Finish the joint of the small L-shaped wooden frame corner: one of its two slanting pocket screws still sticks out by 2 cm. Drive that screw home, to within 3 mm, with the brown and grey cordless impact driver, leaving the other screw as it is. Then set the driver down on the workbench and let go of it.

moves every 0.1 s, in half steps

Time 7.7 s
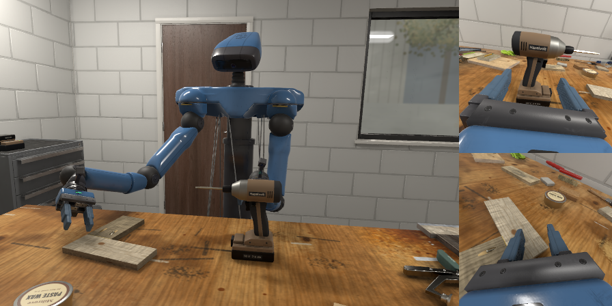C509 R400585435547541422428466439047e416578546 L523570452488500401401507512094e555611574

L497500478
L496500452
L492498427
L489500411
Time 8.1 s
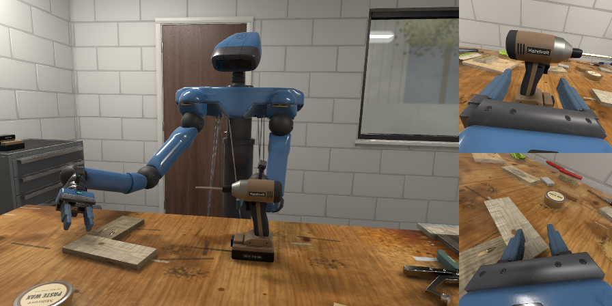C509 R400585435547541422428466439047e416578546 L521569439488500401401507512094e553609566

L489500405
L490498409
L491498425
L492498440
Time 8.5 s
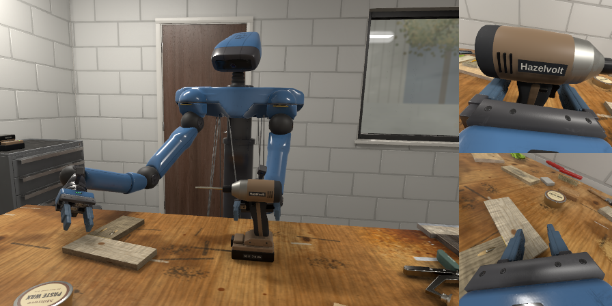C509 R400586435547541422428466439047e416578546 L519570421488500401401507512094e549602550

L496500458
L498500476
L498498489
hold
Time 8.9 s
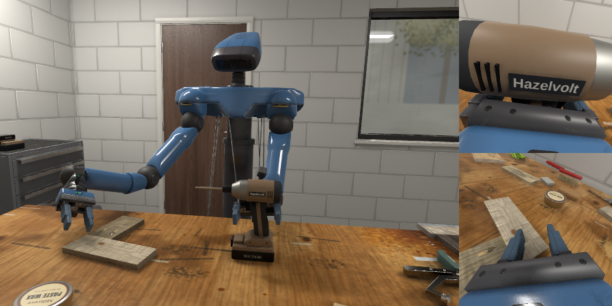C509 R400585435547541422428466439047e416578546 L518569416488500401401507512094e548598545

hold
L500500500500500500460
L500500500500500500460
L500500500500500500460
L500500500500500500460
